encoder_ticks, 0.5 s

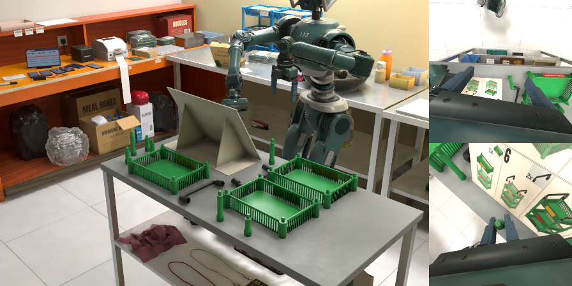R joints 92 -12 -122 58 -58 30 -20, 519 203 941, 16 55 -82, 97 -25 2, 18. L joints 99 76 -85 123 -81 100 -119, 356 321 1099, 1 -1 -100, -23 97 -1, 110. Torso joints 460. Base. Camera 1283 2043 1726, -31 -86 -40, -94 34 -1
3095,1914,661,2705,1385,2392,1824,18,3170,2918,1083,3447,1128,3183,691,110,460,0,0,2048

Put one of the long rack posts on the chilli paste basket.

3222,1975,748,2816,1416,2493,1803,0,3170,2919,1083,3447,1128,3182,691,110,460,0,0,2048
